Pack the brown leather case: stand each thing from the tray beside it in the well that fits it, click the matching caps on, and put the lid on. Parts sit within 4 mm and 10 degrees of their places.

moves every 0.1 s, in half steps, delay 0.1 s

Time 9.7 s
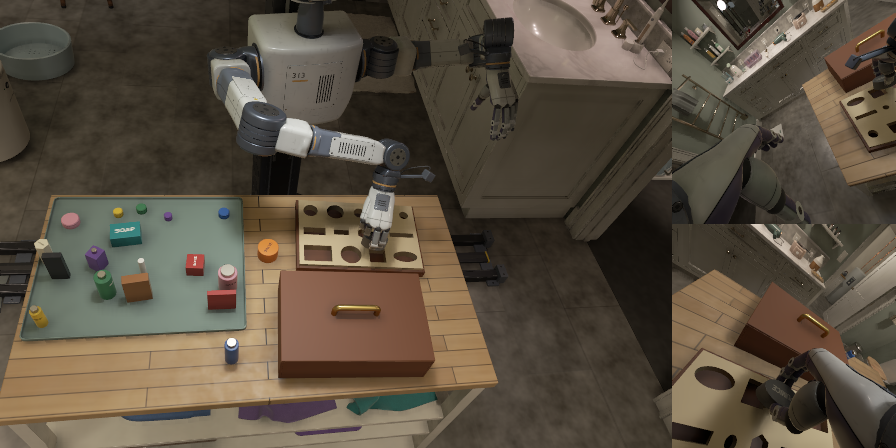C551 R569764451499600500489500401026t515526624i523567626m507568625r489543556l478542551e489699468 L633715519500600500467500594096t515512623i521394624m504394625r487393622l472396602e649716604

R596508497499478497500e563568516
R572518496498484499500e546568514
R551526496498488499500e534556513
R529526496e519544507
R512518499e510528503
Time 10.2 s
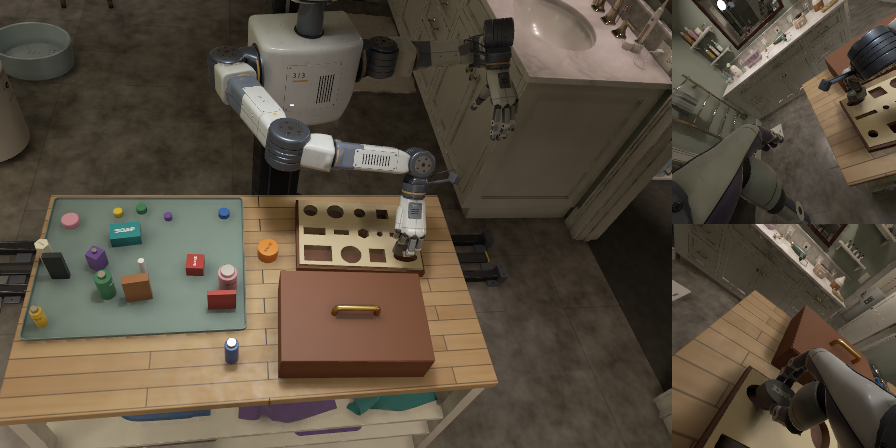C551 R589768450499600500505500400026t515526624i523567626m507568625r489543556l478542551e504713473 L634715519500600500467500594096t515512623i521394624m504394625r487393622l472396602e649716604

R501510498
hold
hold
R500500500500498500500
hold
hold
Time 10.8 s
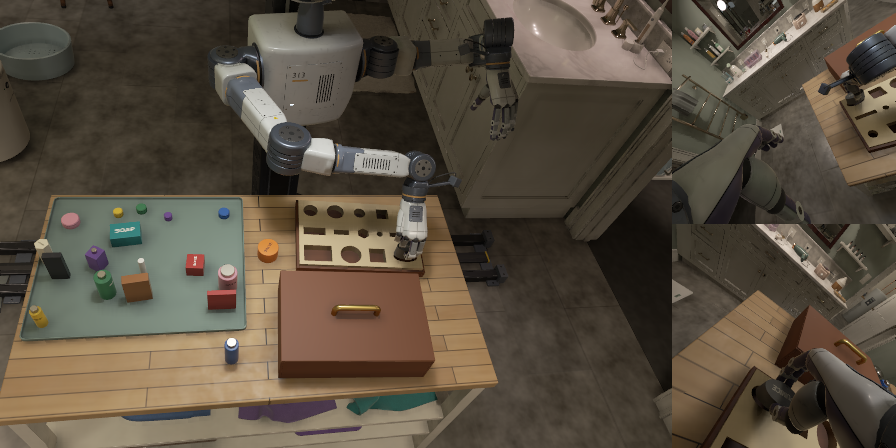C551 R590770450500600500505500400026t515526624i523567626m507568625r489543556l478542551e505716473 L633715519500600500467500594096t515512623i521394624m504394625r487393622l472396602e649716605

R502502501499500497500
R502506501498500495500t502515496i500493498m499493498e496518496
R502510501e496526496
R500512500499500497500e495522497
R500516500e498520499
